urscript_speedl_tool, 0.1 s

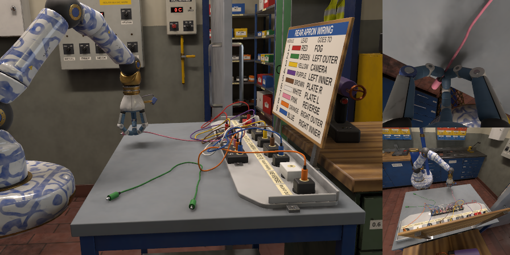R -216 312 1269, 0 100 0, 11 0 -99, 2, tips 0 -13 132, 4 2 133, -9 5 132. Base. Camera 1203, -1 22 97, 100 3 0

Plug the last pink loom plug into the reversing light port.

speedl(in_tool([-0.049, 0.252, -0.049, -0.02, -0.05, -0.44]), a=5)
rq_move(255)
set_thumb([0.000, 0.000, 0.000])
set_index([0.000, 0.000, 0.000])
set_middle([0.000, 0.000, 0.000])
set_base([0.000, 0.000, 0.00])
